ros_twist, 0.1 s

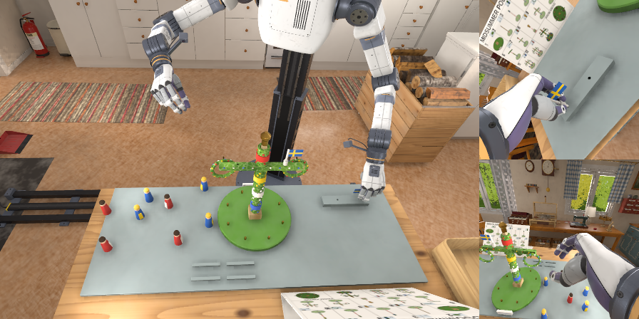R 616 -160 395, 12 66 -74, 91 23 34, 36, tips 15 21 125, 24 72 125, 7 72 126, -10 40 66, -21 39 59. L 399 458 62, -2 12 -99, -99 -16 0, 5, tips 16 -36 125, 23 -57 126, 7 -57 126, -10 -40 63, -21 -39 57. Base. Camera 1176 273 891, -63 -27 -72, -43 90 4

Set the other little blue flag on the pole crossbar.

right_twist: {linear: {x: 0.000, y: 0.000, z: 0.000}, angular: {x: 0.00, y: 0.00, z: 0.00}}
right_gripper: {position: 0.036}
right_thumb: {thumb_x: 0.000, thumb_y: 0.000, thumb_z: 0.000}
right_index: {index_x: 0.000, index_y: 0.000, index_z: 0.000}
right_middle: {middle_x: 0.000, middle_y: 0.000, middle_z: 0.000}
right_ring: {ring_x: 0.000, ring_y: 0.000, ring_z: 0.000}
right_little: {little_x: 0.000, little_y: 0.000, little_z: 0.000}
left_twist: {linear: {x: 0.029, y: -0.016, z: 0.137}, angular: {x: 0.00, y: 0.00, z: 0.00}}
left_gripper: {position: 0.000}
left_thumb: {thumb_x: 0.000, thumb_y: 0.000, thumb_z: 0.000}
left_index: {index_x: 0.000, index_y: 0.000, index_z: 0.000}
left_middle: {middle_x: 0.000, middle_y: 0.000, middle_z: 0.000}
left_ring: {ring_x: 0.000, ring_y: 0.000, ring_z: 0.000}
left_little: {little_x: -0.003, little_y: -0.005, little_z: -0.012}
cmd_vel: {linear: {x: 0.000, y: 0.000}, angular: {z: 0.00}}
